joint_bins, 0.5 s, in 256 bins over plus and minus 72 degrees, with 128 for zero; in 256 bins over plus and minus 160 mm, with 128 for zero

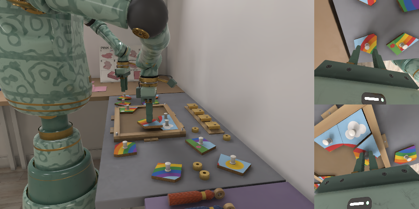R joints 82 28 -114 110 90 -80 124, 361 -109 61, -1 -1 -100, -21 -98 1, 14. L joints 84 83 -122 122 79 -64 47, 281 395 59, 0 -1 -100, -32 -95 0, 36. Torso joints 372. Base. Camera 266 -912 357, 15 95 -29, 99 -16 -1

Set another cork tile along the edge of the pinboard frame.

128 128 128 129 126 129 130 0 128 128 128 127 128 129 128 83 128 128 128 128
